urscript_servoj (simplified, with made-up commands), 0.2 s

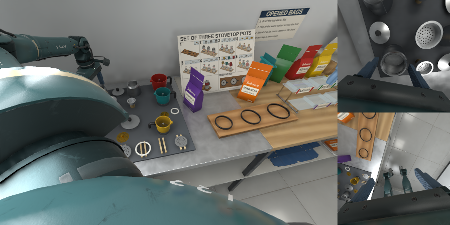R joints 121 17 -98 77 -62 98 -121, 478 -54 376, 0 0 -100, 0 -100 0, 110. L joints 66 97 -90 65 -76 69 -89, 255 720 85, 1 1 -100, -81 -59 -2, 81. Torso joints 389. Base. Head 45 47. Camera 86 56 537, 48 48 -73, 71 -71 0
right: servoj([2.1038, 0.2959, -1.7174, 1.3380, -1.0786, 1.7037, -2.1040])
right: rq_move(0)
left: servoj([1.1457, 1.6982, -1.5689, 1.1259, -1.3287, 1.2024, -1.5592])
left: rq_move(67)
set_torso([0.389])
set_base([0.000, 0.000, 0.0000])
set_head([0.7856, 0.8188])

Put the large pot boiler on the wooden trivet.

left: rq_move(160)
set_base([0.000, 0.000, -0.0003])
